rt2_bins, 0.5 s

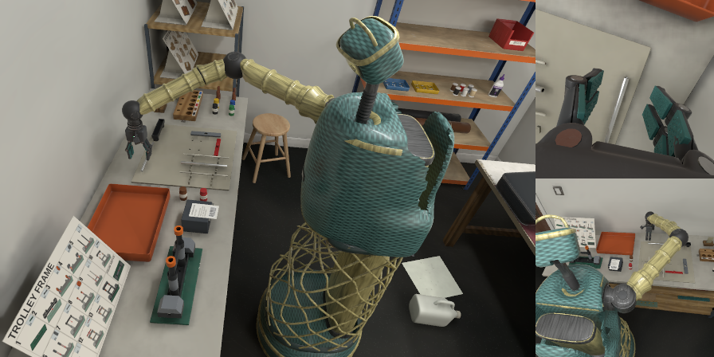R 911 -325 120, 0 0 -100, 100 1 0, 69. Base. Camera 399 1040 1223, -5 -75 -65, -99 -2 10

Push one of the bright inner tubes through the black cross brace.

0 131 124 118 127 128 128 97 128 128 128
